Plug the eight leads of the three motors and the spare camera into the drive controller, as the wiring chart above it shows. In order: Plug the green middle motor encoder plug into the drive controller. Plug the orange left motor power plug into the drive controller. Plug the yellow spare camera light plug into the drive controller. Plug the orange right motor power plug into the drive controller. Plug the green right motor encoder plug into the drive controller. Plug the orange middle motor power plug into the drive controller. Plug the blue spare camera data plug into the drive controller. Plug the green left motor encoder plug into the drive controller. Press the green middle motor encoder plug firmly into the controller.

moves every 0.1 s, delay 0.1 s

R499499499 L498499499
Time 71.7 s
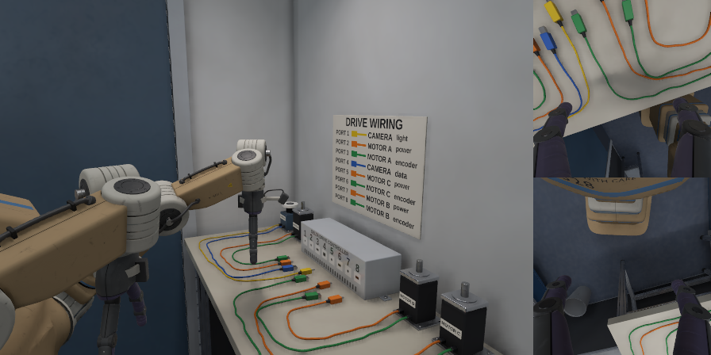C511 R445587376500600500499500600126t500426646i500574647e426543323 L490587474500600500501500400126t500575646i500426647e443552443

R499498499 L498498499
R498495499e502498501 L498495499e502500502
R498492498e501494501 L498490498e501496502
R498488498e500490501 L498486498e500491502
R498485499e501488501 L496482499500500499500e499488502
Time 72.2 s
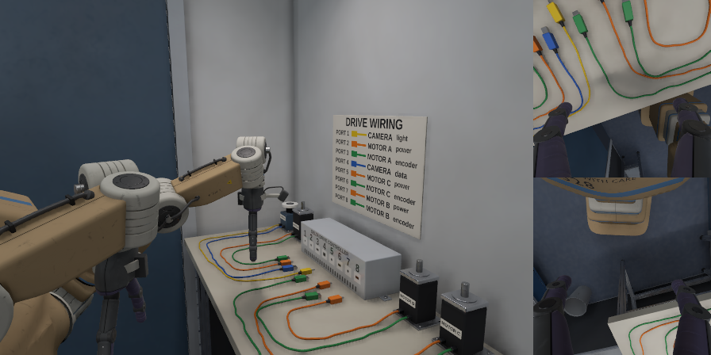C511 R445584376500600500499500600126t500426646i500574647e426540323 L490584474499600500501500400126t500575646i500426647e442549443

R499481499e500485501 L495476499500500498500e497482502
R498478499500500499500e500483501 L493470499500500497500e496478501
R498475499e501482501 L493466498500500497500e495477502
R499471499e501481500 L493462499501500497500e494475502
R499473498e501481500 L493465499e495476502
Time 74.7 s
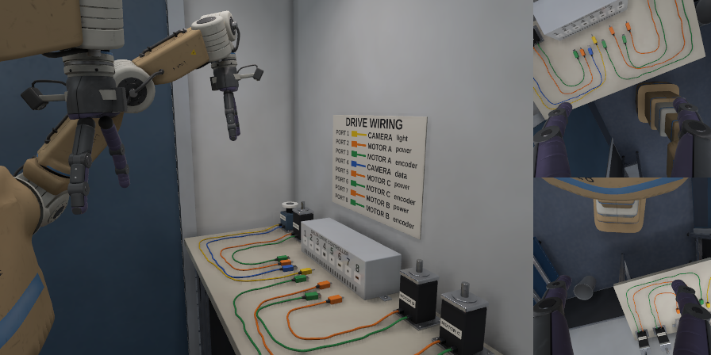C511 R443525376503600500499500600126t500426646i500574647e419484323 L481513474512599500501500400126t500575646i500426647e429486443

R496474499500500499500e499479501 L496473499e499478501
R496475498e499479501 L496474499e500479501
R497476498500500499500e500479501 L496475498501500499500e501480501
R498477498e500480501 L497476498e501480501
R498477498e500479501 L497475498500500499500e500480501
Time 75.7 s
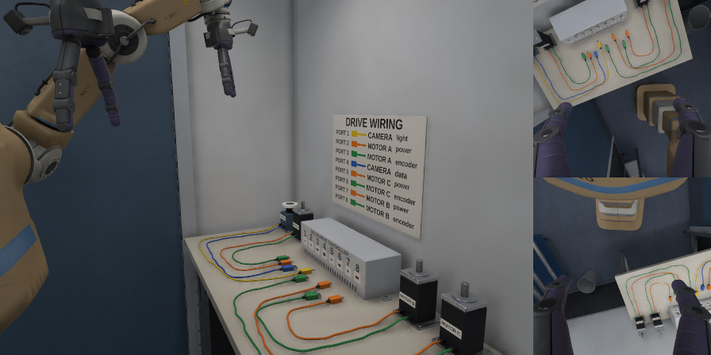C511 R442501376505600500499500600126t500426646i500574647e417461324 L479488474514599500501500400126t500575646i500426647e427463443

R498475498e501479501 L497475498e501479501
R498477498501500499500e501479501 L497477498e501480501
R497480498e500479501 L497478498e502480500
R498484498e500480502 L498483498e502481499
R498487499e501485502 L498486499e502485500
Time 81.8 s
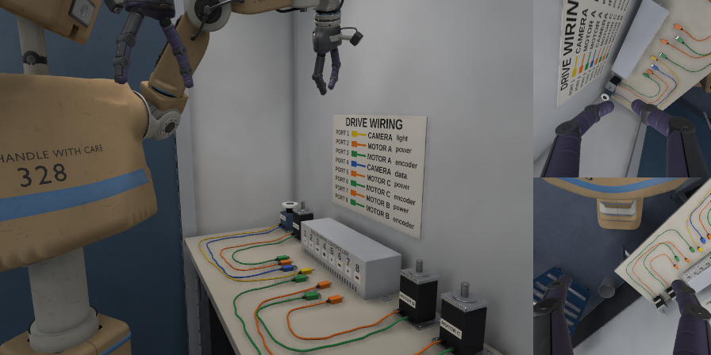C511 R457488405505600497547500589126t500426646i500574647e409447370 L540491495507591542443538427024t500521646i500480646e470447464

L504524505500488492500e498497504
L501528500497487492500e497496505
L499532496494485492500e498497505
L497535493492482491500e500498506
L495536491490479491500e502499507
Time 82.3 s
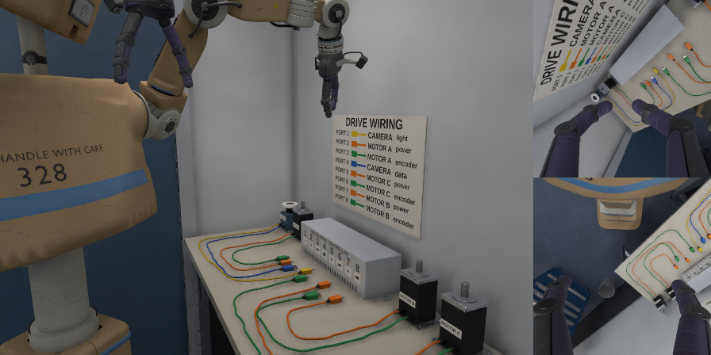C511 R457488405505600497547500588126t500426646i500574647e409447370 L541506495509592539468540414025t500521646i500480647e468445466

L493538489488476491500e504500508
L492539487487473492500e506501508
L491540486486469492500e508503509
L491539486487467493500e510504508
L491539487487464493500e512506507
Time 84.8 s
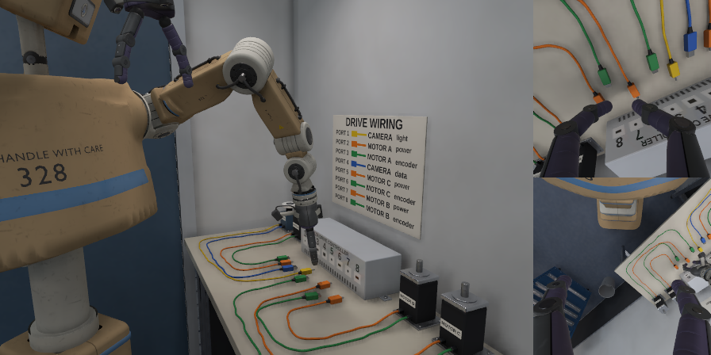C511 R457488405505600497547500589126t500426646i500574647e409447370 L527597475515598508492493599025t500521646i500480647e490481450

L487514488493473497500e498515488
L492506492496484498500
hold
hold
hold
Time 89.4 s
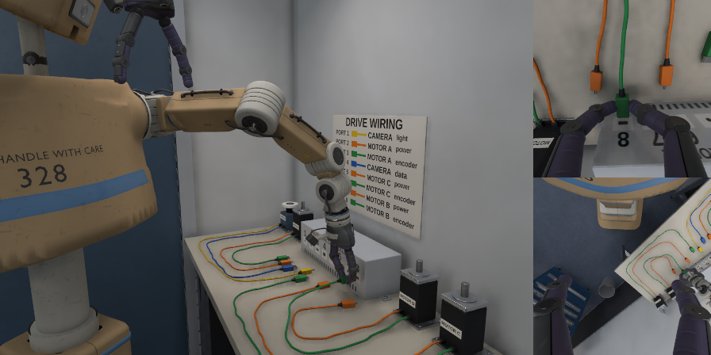C511 R457488405505600497547500588126t500426646i500574647e409447370 L547607471515599506465500594011t500515645i500487646e495502452

hold
L500498500498501501500
L502498500497501502500
L503498501
L503498502
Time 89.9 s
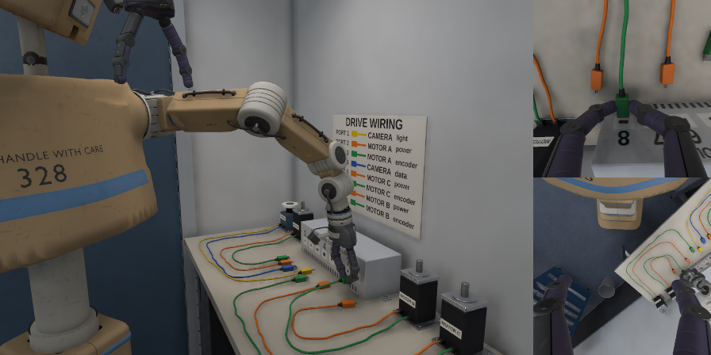C511 R457488405505600497547500589126t500426646i500574647e409447370 L548607471513599503466502594011t500515645i500487646e497502455

L503498502
L504498502
L505498502t500479490i500530483
L507498503t500475487i500536478
L508498504t500471483i500540472
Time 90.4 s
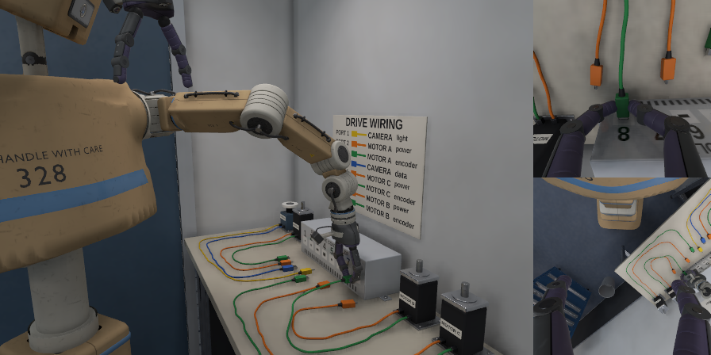C511 R456488404505600497547500588126t500426646i500574647e409447370 L550607472512599503466502594010t500514645i500487646e498503458

L509498504t500467480i500544467
L509498504t500464477i500548461
Lt500462473i500551455
hold
hold
hold
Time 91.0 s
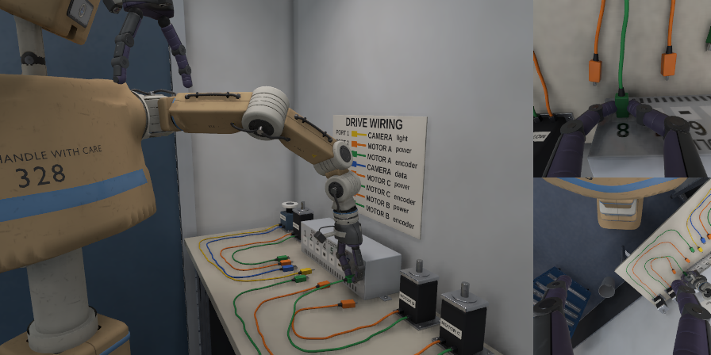C511 R456488404505600498547500589126t500426646i500574647e410447370 L551607472512599503466502594009t500513644i500487645e499504460

L501497501
L497497499t500470482i500543469
Lt500489496i500517493
R497499500 Lt500501500i500499500
Lt500503500i500497500
Lt500503500i500497500
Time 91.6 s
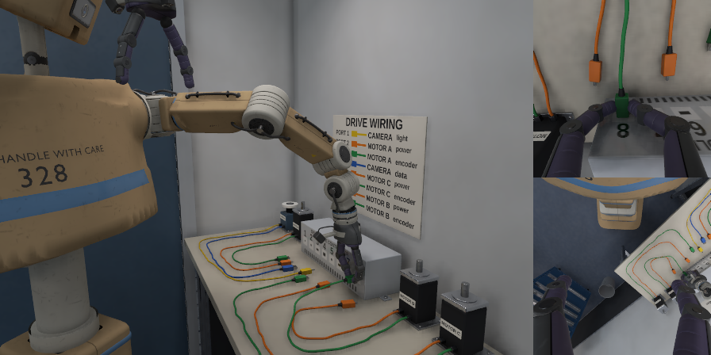C511 R457489405505600497547500589126t500426646i500574647e409447370 L551607472513599503466502594014t500516645i500486646e498503458

L498498500
hold
Li500498500
Lt500501500i500497500
Lt500502501
L497497500t500502501
L495492500t500502501
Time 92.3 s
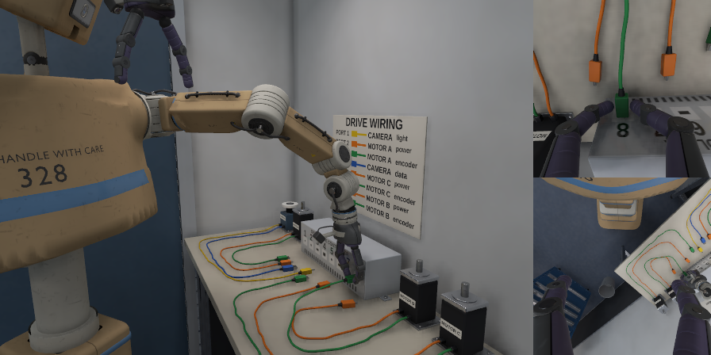C511 R457488405505600497547500589126t500426646i500574647e409447370 L551607472513599503466502594022t500519646i500481646e498503458

L492486501i500499500
L484482509500501500500
L475483520500502500500
L469488534501502499500
L466495542501503499500
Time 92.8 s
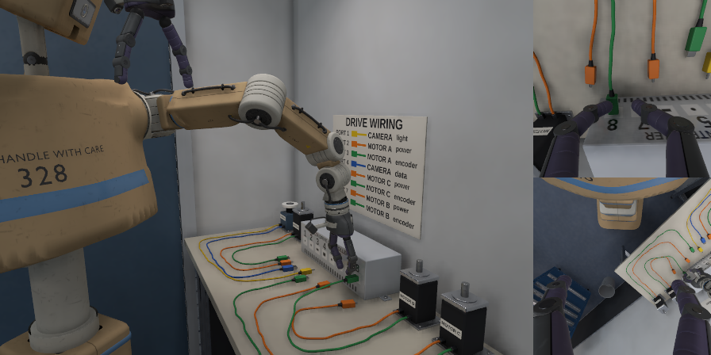C511 R457488405505600497547500589126t500426646i500574647e409447370 L544600478514599503468502595024t500520646i500480646e496496455

L465499545501503500500
L464500546501503500500
L464499546501502500500
L465499545501502499500
L465499545501502499500
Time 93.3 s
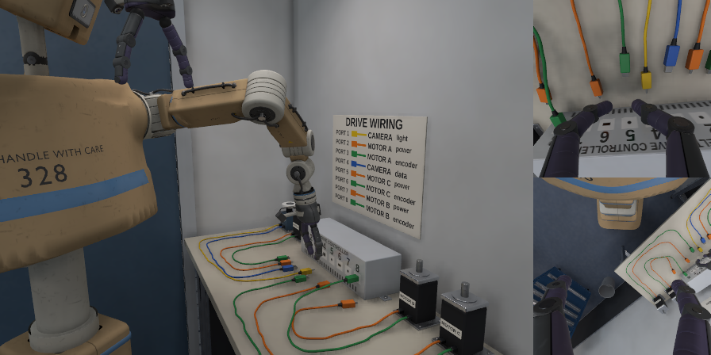C511 R457488405505600497547500589126t500426646i500574647e409447370 L527600501515599503472501596024t500520646i500480646e499496462

L466499543501503500500
L470499538
L475499532501502500500
L483498520
L489498512
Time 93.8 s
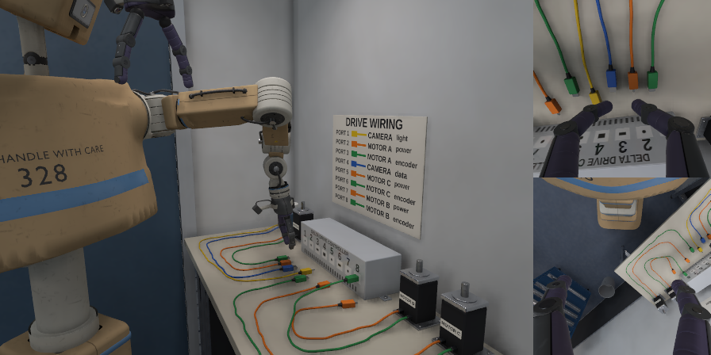C511 R457488405505600497547500589126t500426646i500574647e409447370 L513601521516599504476500597024t500520646i500480646e503499476

L494498505
hold
hold
hold
L499504500
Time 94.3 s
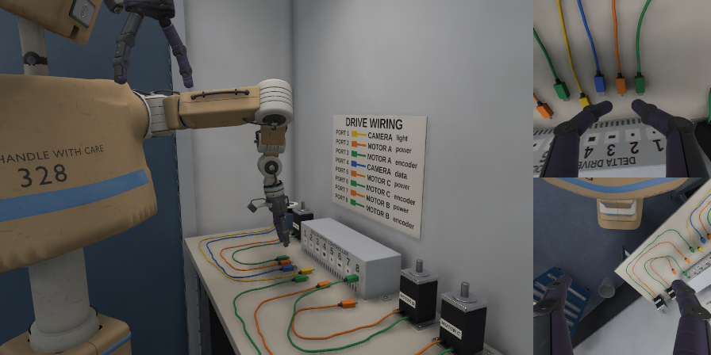C511 R457488405505600497547500589126t500426646i500574647e409447370 L511601523516599504476500597024t500520646i500480646e503499477

L499511500500498499500
L500520500500496499500
L501527499500494499500
L500528499
L499523500500497500500t500495500i500504500
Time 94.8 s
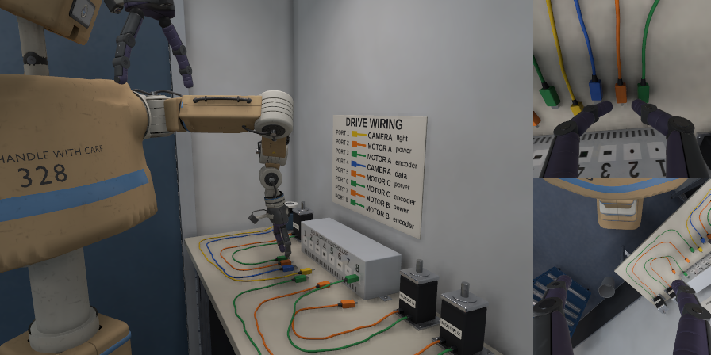C511 R457488405505600497547500589126t500426646i500574647e409447370 L512612523517598505470500595024t500520646i500480646e503507478

L498516500
L498509500t500495500
L498503499t500495500i500504500
Lt500495500i500499500
L499499499t500485493i500522490
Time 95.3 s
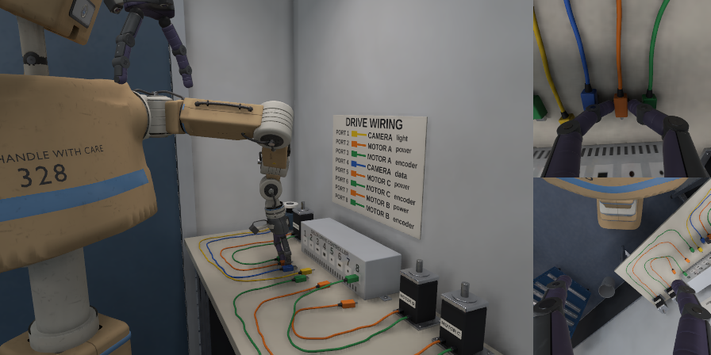C511 R457488405505600497547500589126t500426646i500574647e409447370 L512617523516598505469500595015t500514647i500483647e503511479

L499499500t500471482i500542472
L497498504t500462471i500553454
L494498510t500465475i500551459
L491498517500499499500t500470481i500547467
L490498522500498499500t500476486i500541474
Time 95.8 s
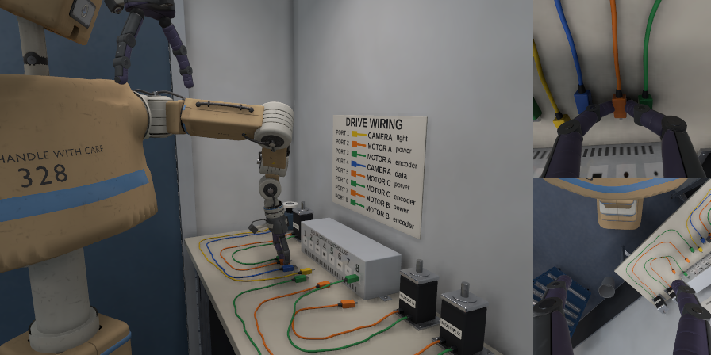C511 R457488405505600497547500589126t500426646i500574647e409447370 L510617527517598505469500595010t500510644i500484645e503512482

L489498526t500481490i500534481
L490498524500498500500t500484492i500530485
L492498518
L495497511
L500491505
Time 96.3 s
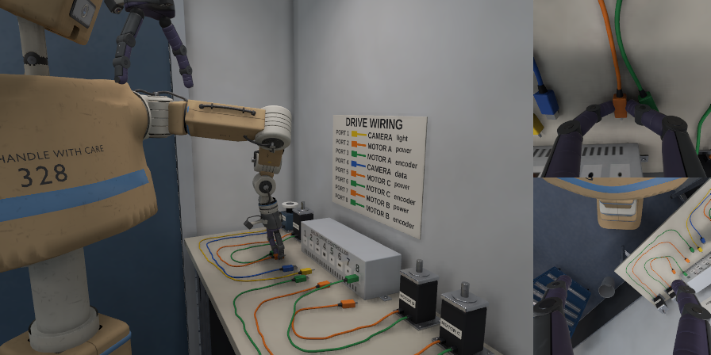C511 R457488405505600497547500589126t500426646i500574647e409447370 L506617537517598506466500594011t500512645i500484646e503514492

L506485499
L518477493
L529473489500499501500
L534479486
L534489484
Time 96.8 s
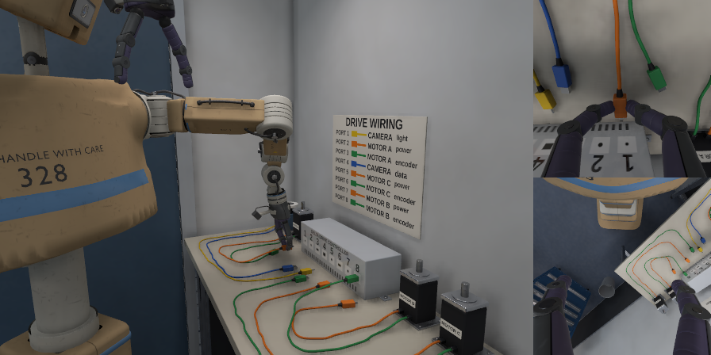C511 R457488405505600497547500589126t500426646i500574647e409447370 L517607534516599506465500594011t500512645i500484646e504506487

L525496487
L516498491
L507498496
hold
hold
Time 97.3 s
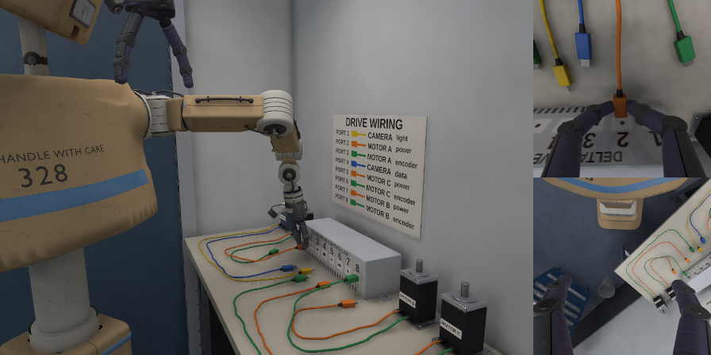C511 R457488405505600497547500589126t500426646i500574647e409447370 L525607530516599506465500594011t500512645i500484646e504505484

hold
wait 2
L499498501498501500500
L500498502497501500500
L502498503497501500500
L503498502
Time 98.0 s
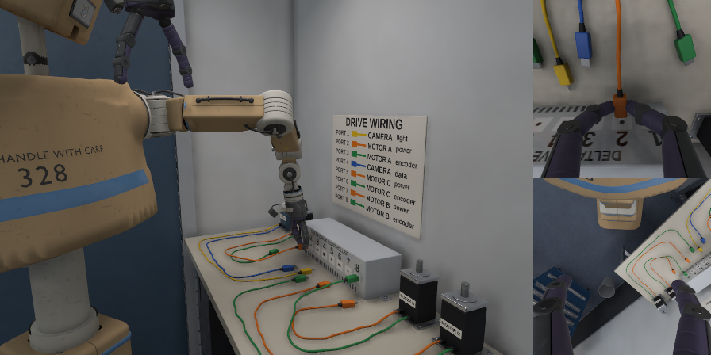C511 R457488405505600497547500589126t500426646i500574647e409447370 L526607531515599502466503594011t500512645i500484646e504505487

L503498501
L504498501
L505498502t500481490i500532482
L507498503t500477487i500538477
L509499503t500473484i500542472
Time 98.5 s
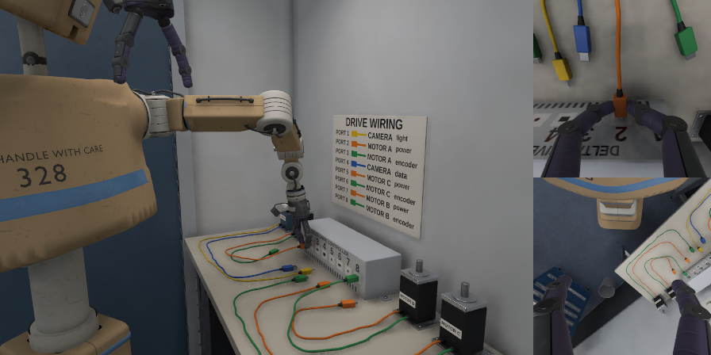C511 R456488404505600498547500588126t500426646i500574647e409447370 L528607532515599502466503594010t500512645i500485645e504505489

L510499503t500470481i500546467
L509499503t500467477i500550461
Lt500463473i500552456
hold
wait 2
L501497500
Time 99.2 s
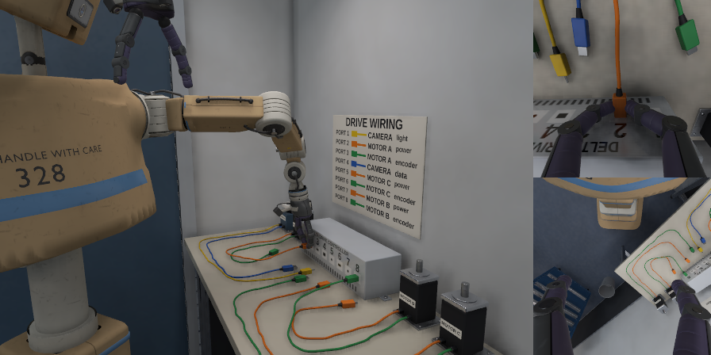C511 R456489405505600497547500589126t500426646i500574647e410448370 L529607532514599502466503594009t500511644i500485645e503505490

L498497499t500471482i500544471
L497498498t500489495i500517493
Lt500501500i500499500
L498498498500500500500t500503500i500497500
Lt500503500
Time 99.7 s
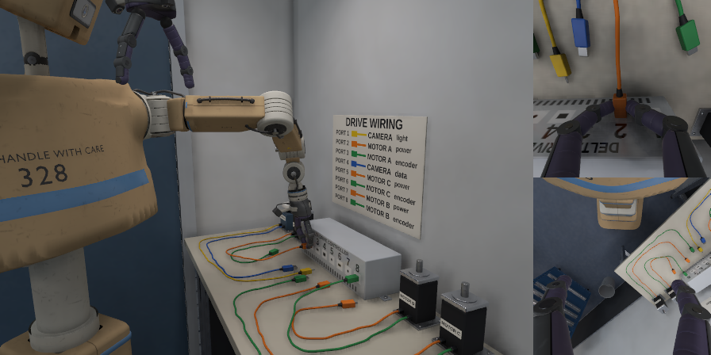C511 R457489405505600497547500589126t500426646i500574647e409447370 L529607532515599502466503594013t500513645i500483646e504505489

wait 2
Li500501500
L499497499
L497492498
L495487496
L492483486501501500500
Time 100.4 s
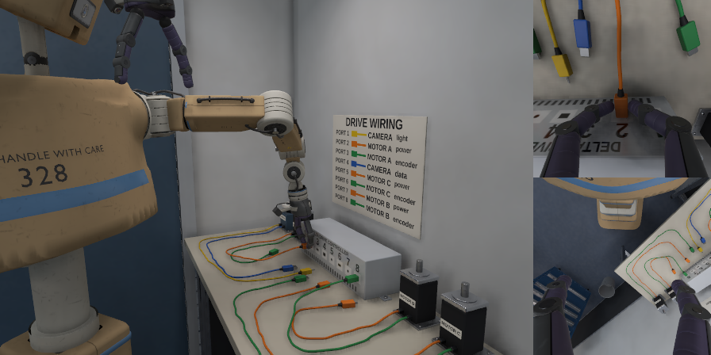C511 R457488405505600497547500589126t500426646i500574647e409447370 L528605531515599502466503594017t500516645i500482645e504503488

L491482475502502499500
L491487462502503499500t500503500i500499500
L493495455502503499500t500504501i500498501
L495500458501503500500t500504501
L496500466501502500500i500498501
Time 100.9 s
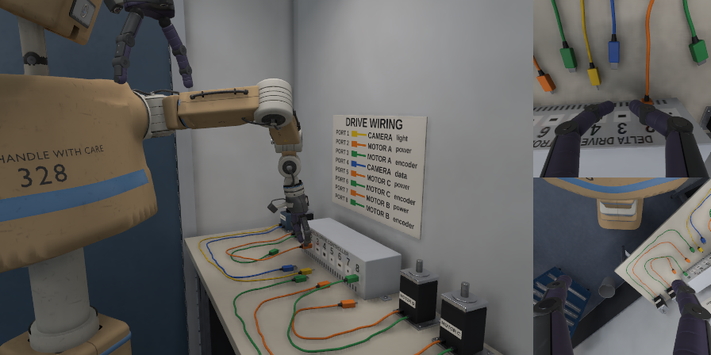C511 R457488404505600497547500588126t500426646i500574647e409447370 L525600515517598504470501595020t500518645i500481646e501498469

L497499477
L497499485500501500500t500501500
hold
hold
L499498499
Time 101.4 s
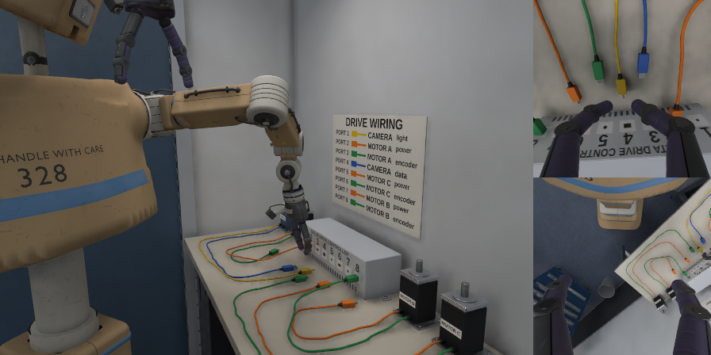C511 R457488405505600497547500589126t500426646i500574647e409447370 L524601507517598504472501596024t500520646i500480647e499498463

hold
L499499499
L499504500501499500500
L500510500501497500500
L501520500500495500500
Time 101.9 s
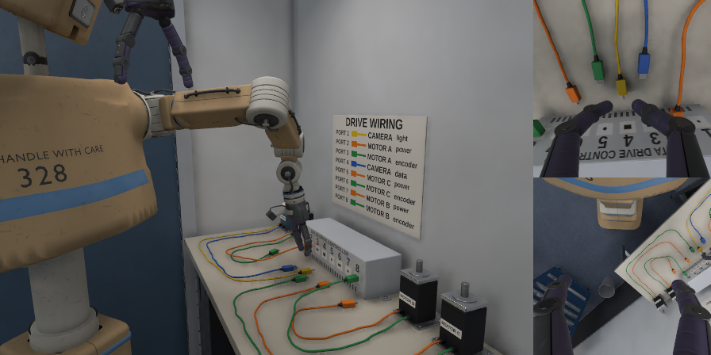C511 R457488405505600497547500589126t500426646i500574647e409447370 L525603506517598505470500596024t500520646i500480647e499500462

L501527500500493500500
L501527500500494500500
L499522500t500496500i500505500
L498515500
L498509499t500496500i500505500
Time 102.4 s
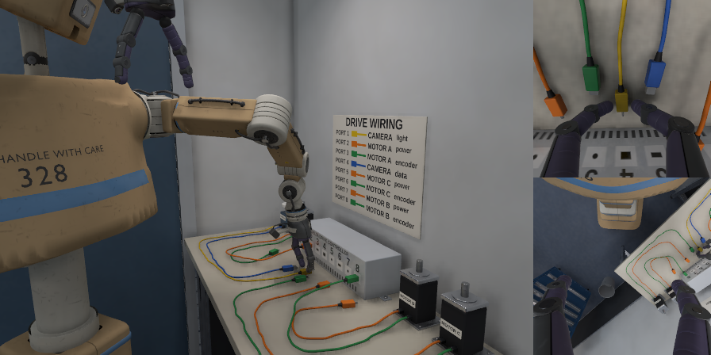C511 R457488405505600497547500589126t500426646i500574647e409447370 L526616507516599506463500593018t500518646i500483647e500509464

Lt500496500i500505500
Lt500498500i500505500
Lt500493497i500512495
L499497500t500477488i500534480
L499492500t500464476i500549460
L500485500t500461472i500551454
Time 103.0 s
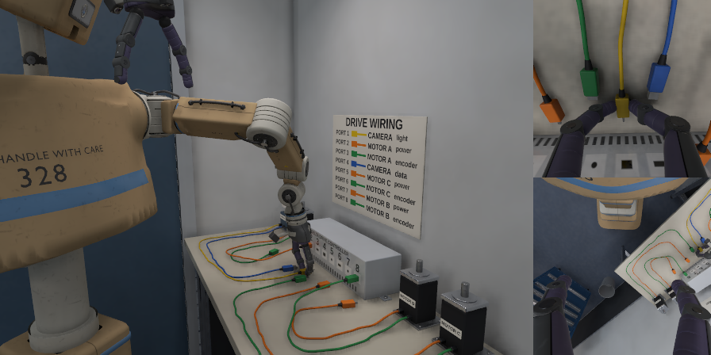C511 R457488405505600497547500588126t500426646i500574647e409447370 L526617507516599506463500593011t500514645i500487646e500509464

L500473500
L500463503t500463474
L497465516
L494473531i500552454
L490485544500501501500
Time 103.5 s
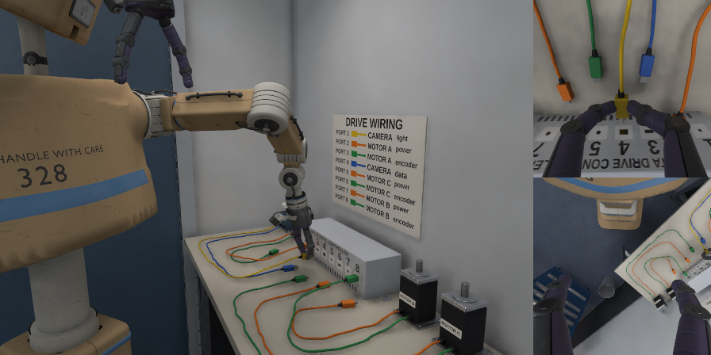C511 R457488404505600498547500589126t500426646i500574647e409447370 L526603511516598507464500593009t500513644i500487646e501499467

L488494548
L487498549
L488500546500501500500
L491505536
L495512524
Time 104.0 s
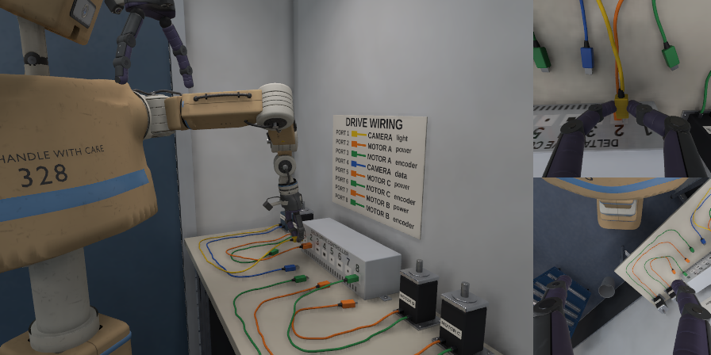C511 R457488405505600497547500589126t500426646i500574647e409447370 L521601535515599506465500594009t500513644i500487646e504502487

L498513512500500500500
L500510504
hold
L499500499
hold
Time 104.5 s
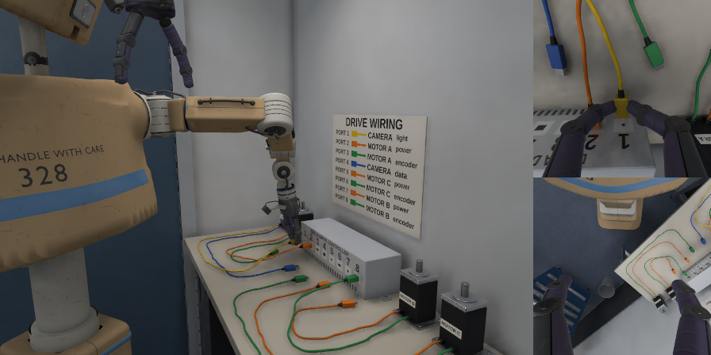C511 R457488405505600497547500589126t500426646i500574647e409447370 L521607539515599506465500594009t500513644i500487646e503506491

hold
hold
L500499501497501500500
L501499502494502499500
L502499502495502499500
L502498502
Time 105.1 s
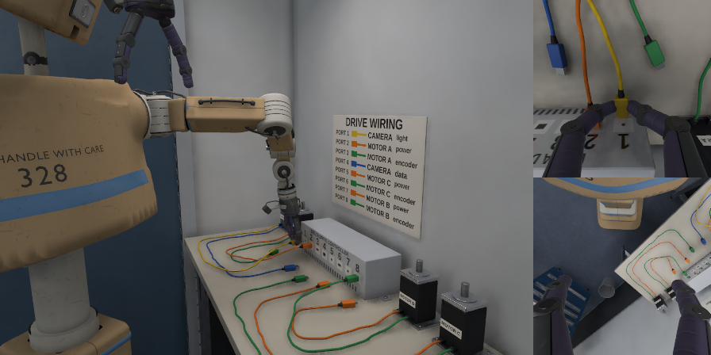C511 R457488405505600497547500589126t500426646i500574647e409447370 L521607540516599501467505594009t500513644i500487646e503506496

L503498501
L504498501
L506498502
L508498503
L510498504
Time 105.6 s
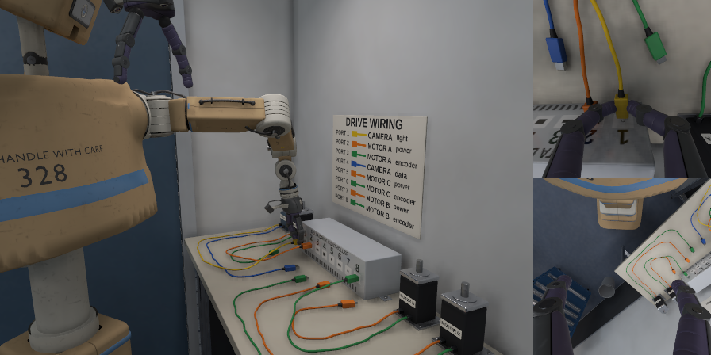C511 R456488404505600498547500588126t500426646i500574647e409447370 L524607541515599500467505594009t500513644i500487646e503506498

L511499504
L510499504
hold
hold
L501498501
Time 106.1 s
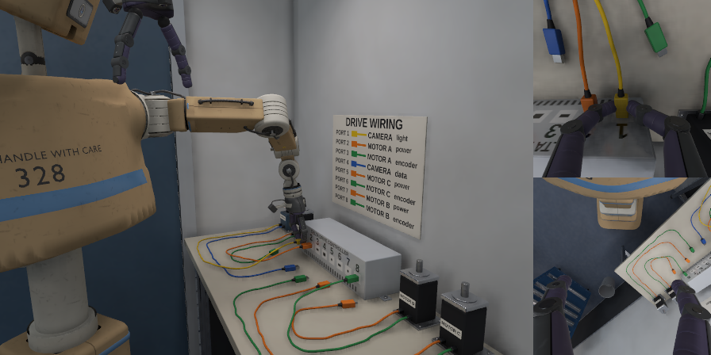C511 R456488405505600498547500589126t500426646i500574647e410448370 L525607541515599499467505594009t500513644i500487646e502507500

L497498499t500471483i500544469
L497498499t500489496i500518493
Lt500501500i500499500
Lt500503500i500497500
Lt500503500
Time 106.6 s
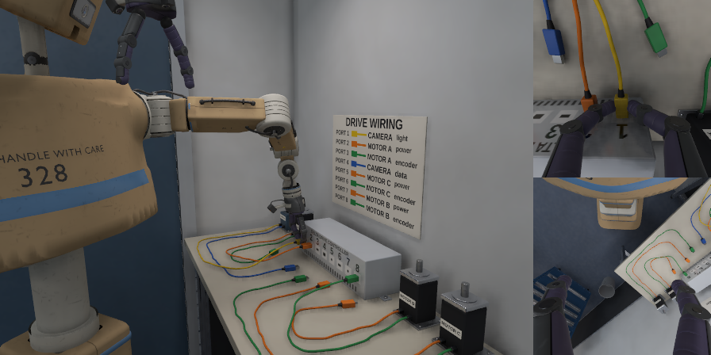C511 R457489405505600497547500589126t500426646i500574647e409447370 L525607541516599500467505594013t500515644i500485647e503506499

L498499499
Lt500501500
Lt500499500
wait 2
L498497500
L496492499
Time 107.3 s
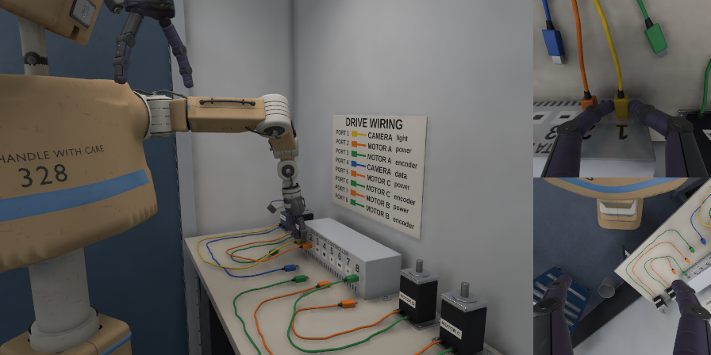C511 R457488405505600497547500589126t500426646i500574647e409447370 L525607541516599500467505594016t500516644i500483646e503506498

L495487496
L495482486501501500500
L497481475501502500500
L503486462501503500500t500502500i500498500
L507494452501504500500t500503501i500497500
